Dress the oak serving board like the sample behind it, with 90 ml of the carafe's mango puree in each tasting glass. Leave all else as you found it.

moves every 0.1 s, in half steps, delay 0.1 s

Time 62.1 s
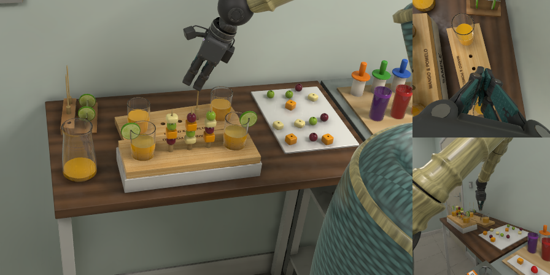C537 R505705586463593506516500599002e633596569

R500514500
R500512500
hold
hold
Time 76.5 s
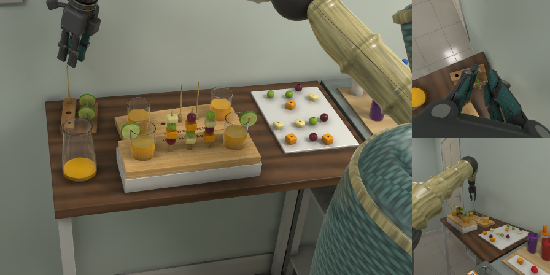C537 R427696593475596511541500591024e556627551

hold
R500508500
R498518498
R498532498
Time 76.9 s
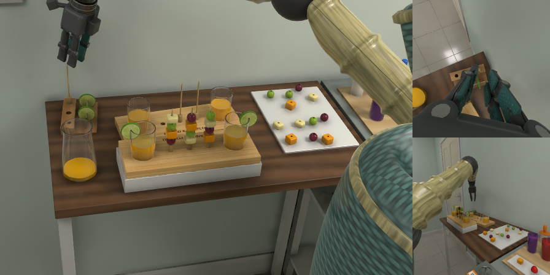C537 R427697593475596511541500591024e555627551

R498540498
R500544500
R500544500
R500534500
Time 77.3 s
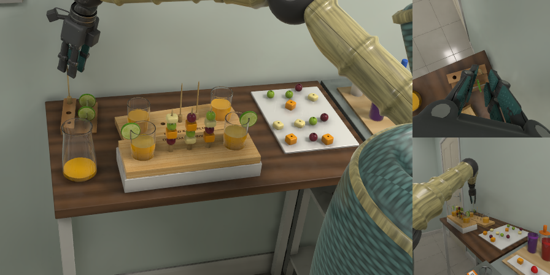C537 R426705593475596511541500591024e554630552

R500522498
R502510498
hold
hold
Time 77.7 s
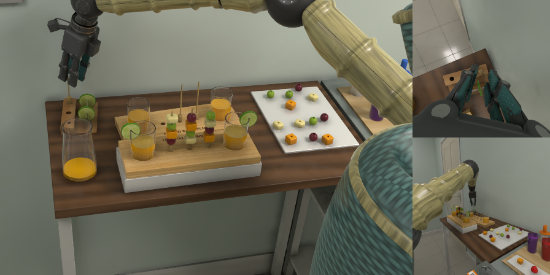C537 R426711593475596511541500591024e554631553

R500498500500500500476
hold
hold
hold
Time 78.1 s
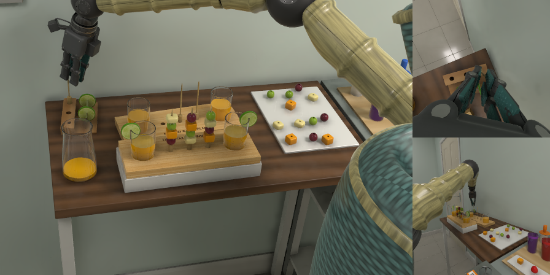C537 R427710593475596511541500591002e554631553

hold
hold
R500494500
R500484500
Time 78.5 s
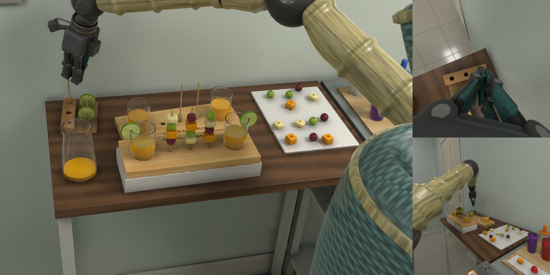C537 R427710593475596511541500591002e554631553

R500468500
R504454500500502500500
R516446500500506500500e518470500
R529446503500510500500e530460503
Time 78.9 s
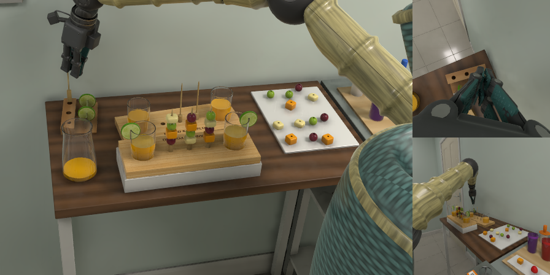C537 R427704593475596511542500591002e555629552

R551454504500516500500e547442503
R571466502500524500500e559426501
R586478494500530500500e566418496
R595488487500532498500
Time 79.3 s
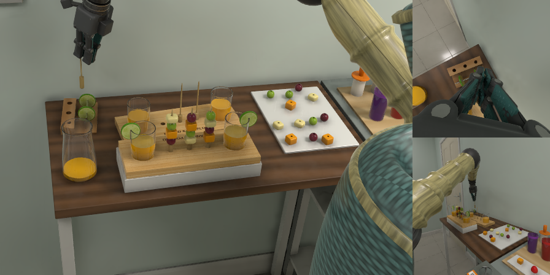C537 R437694594476596515553500585002e565616552

R598500477498534498500
R597506469498536498500
R594512463500536498500
R590516458500534498500e539436453
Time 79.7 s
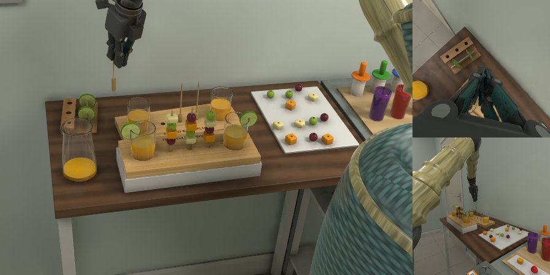C537 R459694590480596520573501568002e579597547

R587522454500534498500e533444452
R583524454498532498500
R571524456498528498500
R556522461500524498500
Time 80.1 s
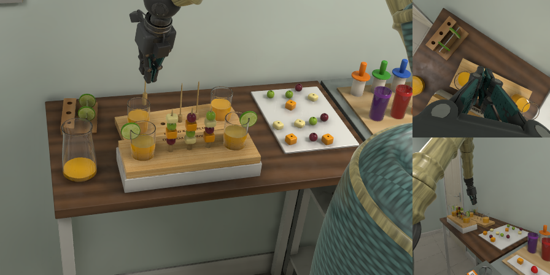C537 R478699580486596524588501547002e587584536

R537518476500516498500
R520514486500508498500
R509512495
R502508498
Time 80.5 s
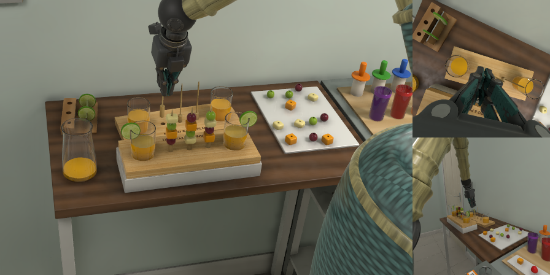C537 R488703574490596526593500536002e588579528

R498504498
hold
hold
hold
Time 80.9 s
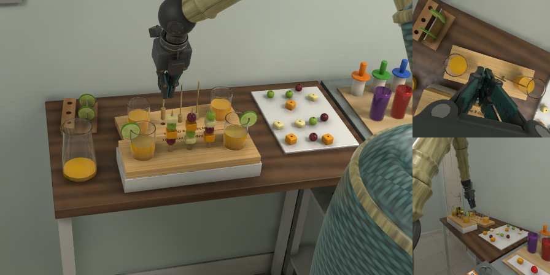C537 R488704574490596526594500535002e587579528

hold
R502506498
R502514496
R500518496
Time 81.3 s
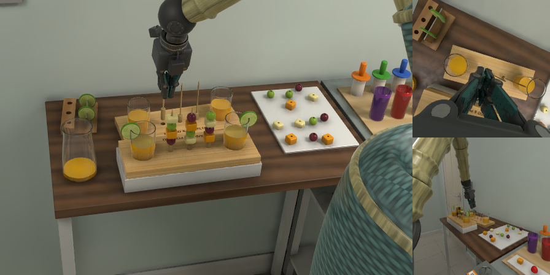C537 R488704574490596526593500536002e587579528

R500516498
R500516500
R500516500e495508509
R500516500
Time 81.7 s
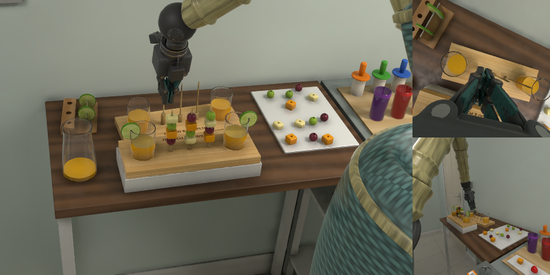C537 R488708573490596526593500536002e585580528

R500512500
hold
R500500498
hold
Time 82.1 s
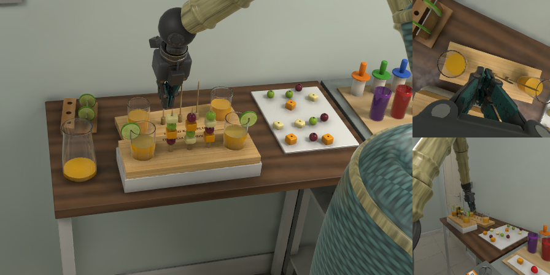C537 R488711573490596526593500536002e584581529

hold
hold
R500500500500500500518
hold
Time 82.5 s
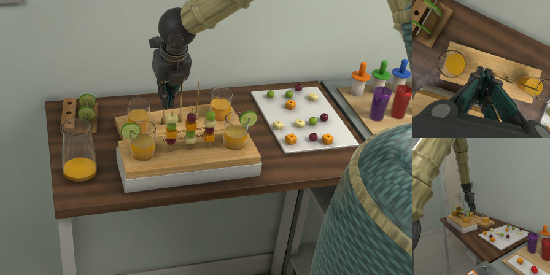C537 R488711573490596526593500536002e584581529

hold
hold
hold
hold
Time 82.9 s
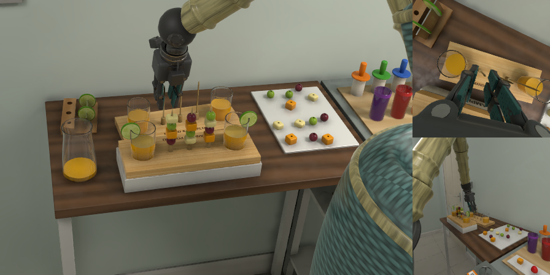C537 R488711573490596526593500536024e584581529

R500492500
R500480500
R498462498
R496448498500498500500
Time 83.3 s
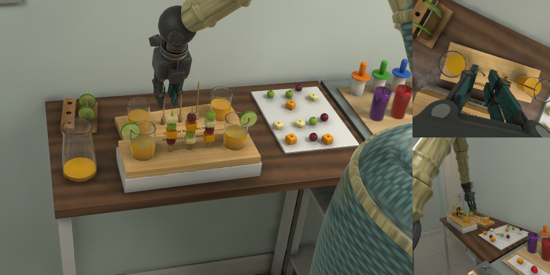C537 R488709574490596526593500536024e585581529

R490444501498494498500
R480448502498486496500
R466464504498478496500e510514533
R456480503497470494500
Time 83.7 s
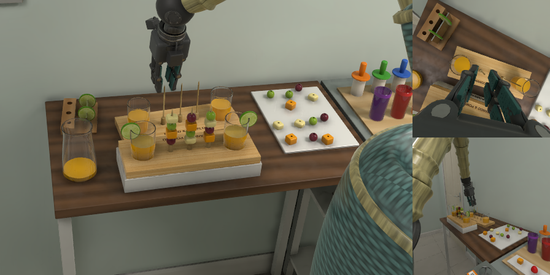C537 R486697574490596524591499541024e589579529

R450492504495466494500
R448498504495466494500
R450504504495466493500
R450508502495464493500
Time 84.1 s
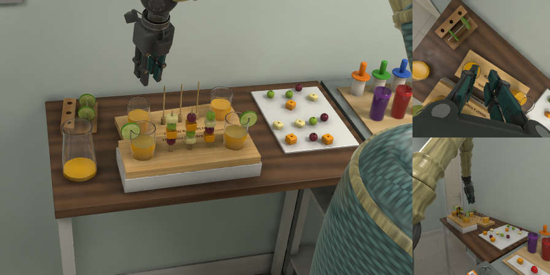C537 R475694574489598519579497562024e587586539

R448514504497464494500
R448516504497464494500e468552538
R450518502495464494500
R450522504495466494500
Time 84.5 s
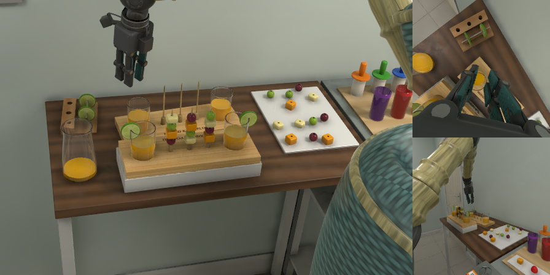C537 R464697575491599513558495581024e580597547

R450524504495466494500
R450526502497464494500
R450528502497464494500
R452528503495464494500
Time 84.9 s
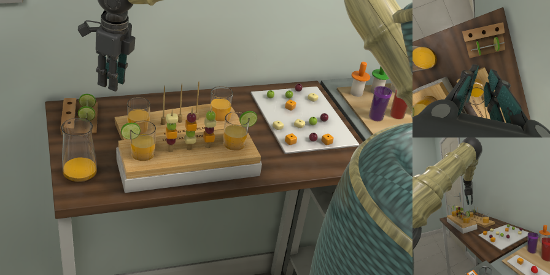C537 R453702576493599507534496594024e571609552

R450530504495464494500
R450532504497466494500
R454532501497468494500
R458530501497470494500
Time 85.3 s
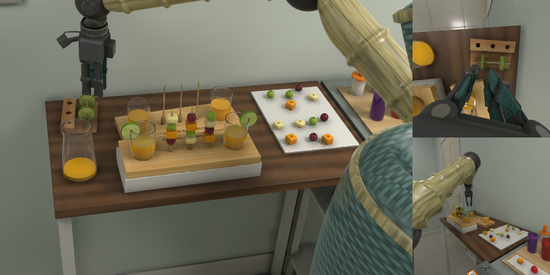C537 R442708577496600502507498600024e559624553

R468526502498476496500
R478522503500484498494
R488516501500492500500e486526500
R496508498500496500500e496514502
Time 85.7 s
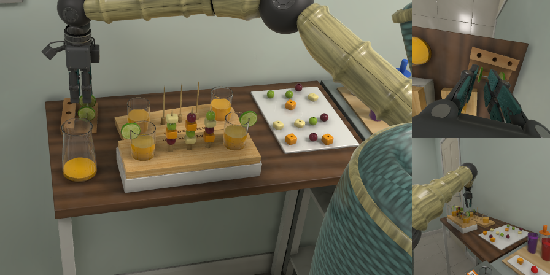C537 R434714577500600500489500599024e550636551

R500504500e500504502
hold
hold
hold
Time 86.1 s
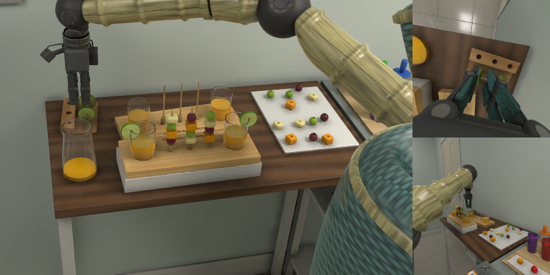C537 R434716577500600500487500599018e550638552

hold
hold
R500506498
R500516498
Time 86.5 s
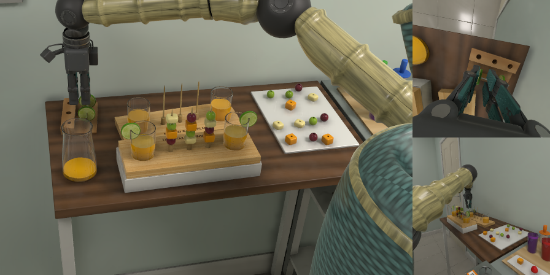C537 R434716577500600500487500599018e550638552

R500526498
R498532498
R498528498
R500518500
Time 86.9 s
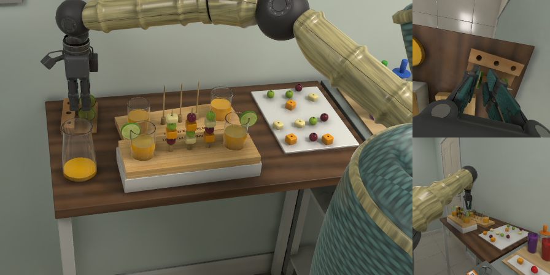C537 R433721577500600500487500599018e549640552

R502508500
hold
hold
R500500500500500500489
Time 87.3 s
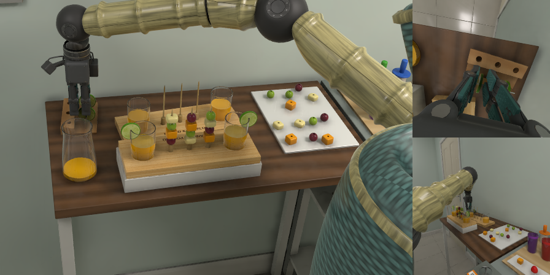C537 R433724577500600500487500599018e549641552

hold
hold
hold
hold
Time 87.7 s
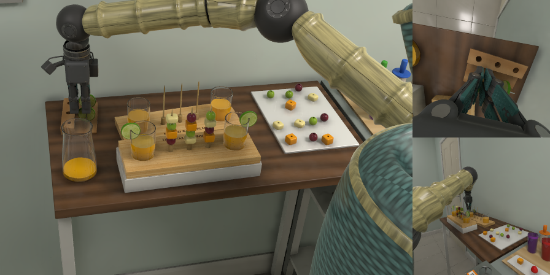C537 R433724577500600500487500599004e549641552

hold
R500492498
R500482498
R500472500
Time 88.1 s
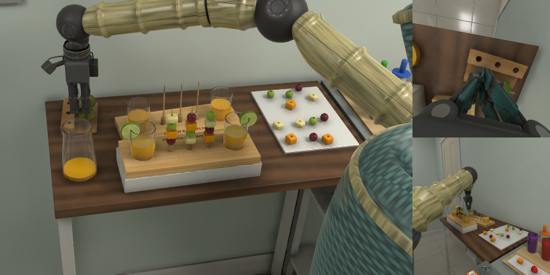C537 R433723577500600500487500599004e549640552

R502464500
R508460497500498500500
R519458494500496500500e523470509
R537456488500490500500
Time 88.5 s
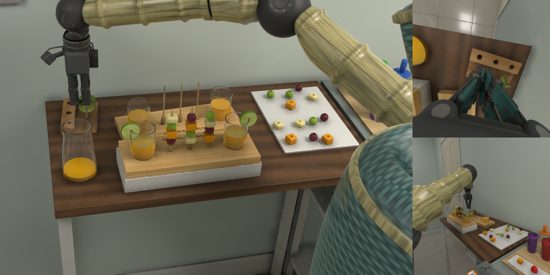C537 R434716576500600500486500599004e550636551

R554452484500486500500
R572450476500484500500
R579452473500482498500
R576464475498482498500e575444524
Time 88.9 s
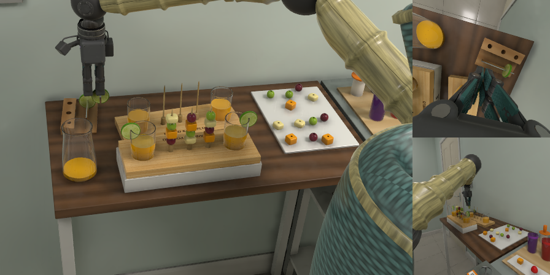C537 R446706573499600501477499597004e563623555

R566476478498484498500e565460523
R547492485498490498500e544476515
R527500489e523490509
R511506495500498498500
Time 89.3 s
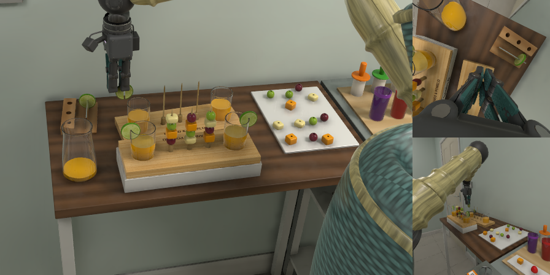C537 R460700568500600500466500594004e576613560

R502508500
hold
hold
hold
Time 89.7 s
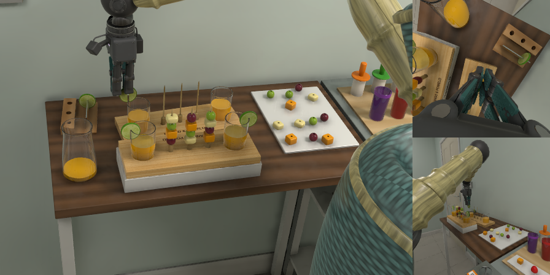C537 R461702568500600500465500594004e577612560

hold
hold
R500510498
R500518498
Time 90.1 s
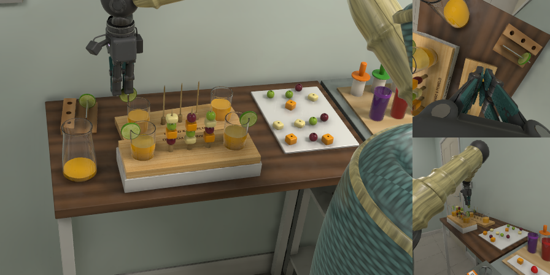C537 R461702568500600500465500594004e577613560

R500522498
R500524500
R500524500
R500524500
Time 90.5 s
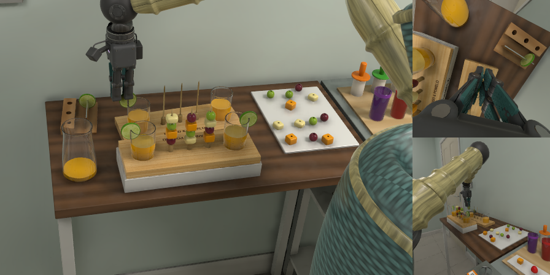C537 R461706568500600500465500594004e576614561

R500522500
R500518500
R500510500
hold
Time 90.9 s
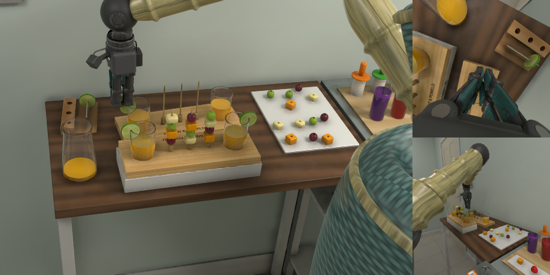C537 R461711568501600500465500594004e575616561

hold
hold
hold
hold
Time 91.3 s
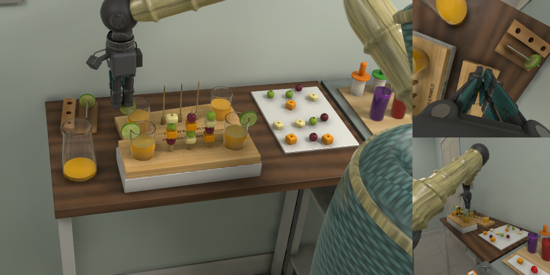C537 R461711568500600500465500594004e575616561

R500500500
hold
hold
hold
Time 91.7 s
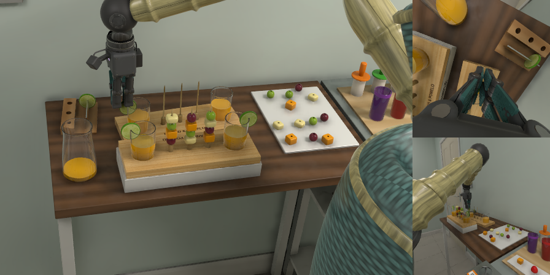C537 R461711568501600500465500594004e575616561

hold
R500500500500500500514
hold
hold
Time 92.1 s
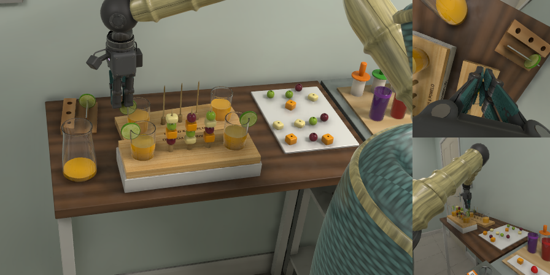C537 R461711568500600500465500594005e575616561

hold
hold
hold
R500492500
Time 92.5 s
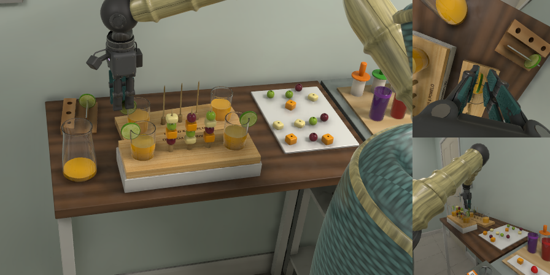C537 R461711568501600500465500594020e575616561

R500484500
R498474502500500502500
R493468505
R481472514498504502500
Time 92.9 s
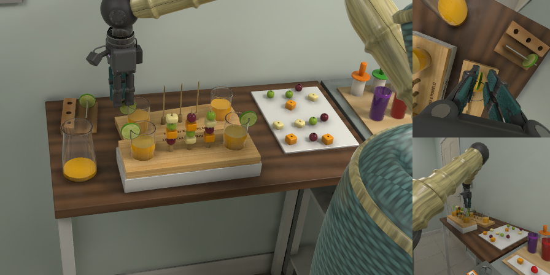C537 R461707568500600500465500594020e576614561

R467486526499508506500
R448506542497512508500
R438522553497514510500e461556511
R430530560497516512500e455566509
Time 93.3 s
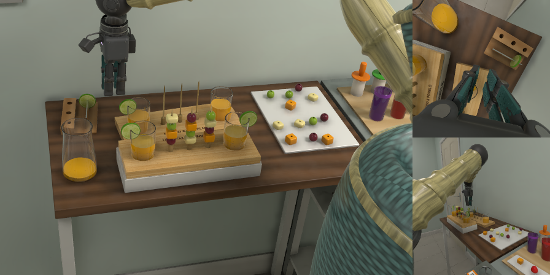C537 R454704574496600499471500596020e572618560

R428530561498516514500e452566503
R432528556499514512500e455564495
R443526547499512510500e457560495
R459522533501510508500e471544497
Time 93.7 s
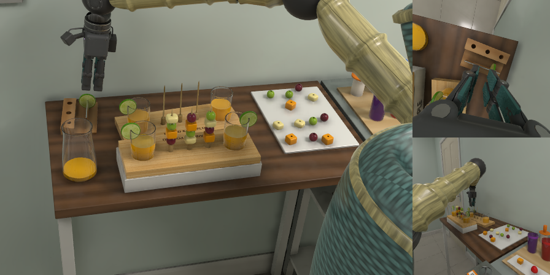C537 R439710587487599497482501598020e561633561

R474516521501506506497e483528496
R489512509500504504497e492514499
R496510502
hold
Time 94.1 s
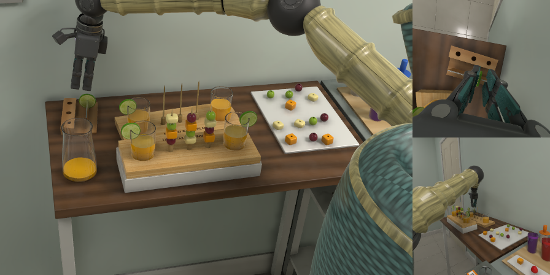C537 R432714592483599497487501599017e556640560

hold
hold
hold
hold
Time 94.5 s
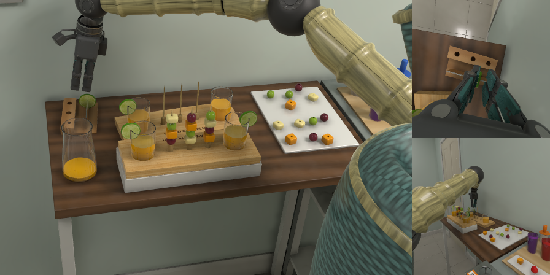C537 R432715592483599497487500599017e556640560

R500506498
R498516496
R498528496
R498534498
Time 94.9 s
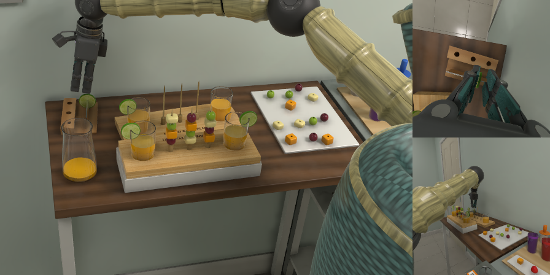C537 R432717592483599497487500599017e556641560

R500528498
R500518498
R500508500
hold
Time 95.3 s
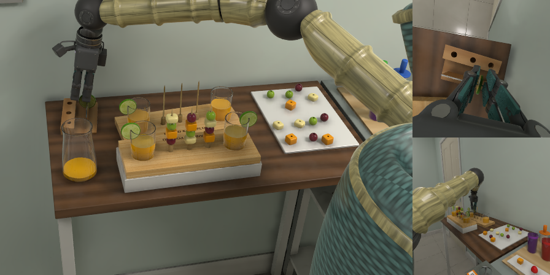C537 R432723591483599497487500599017e556643561

R500500500500500500490
hold
hold
hold
